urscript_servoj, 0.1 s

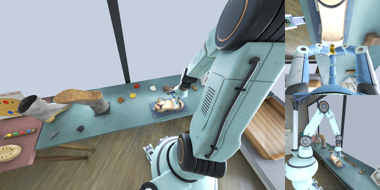R joints 32 17 134 10 23 -1, 278 -189 101, 1 -1 -100, 77 -64 1, 15, tips 0 -16 133, 13 8 132, -13 8 133. Torso joints 279. Base. Camera 37 183 717, 51 -21 -84, -38 -93 0
servoj([0.5640, 0.2901, 2.3314, 0.1734, 0.4009, -0.0226])
rq_move(228)
set_thumb([0.000, -0.016, 0.133])
set_index([0.013, 0.008, 0.132])
set_middle([-0.013, 0.008, 0.133])
set_torso([0.279])
set_base([0.000, 0.000, 0.0000])

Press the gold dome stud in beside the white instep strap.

servoj([0.5625, 0.3113, 2.3318, 0.1820, 0.3800, -0.0309])
rq_move(254)
set_thumb([0.000, -0.006, 0.126])
set_index([0.001, 0.001, 0.124])
set_middle([-0.002, 0.000, 0.124])
